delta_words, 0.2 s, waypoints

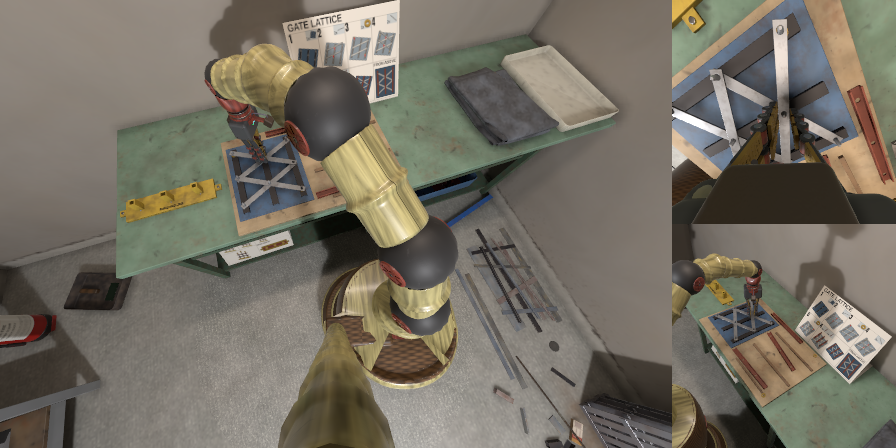R -262 657 516, 2 100 0, 17 0 99, 18. Base. Camera 714, 0 93 36, 100 0 0

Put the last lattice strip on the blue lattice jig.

R down 4 close 8
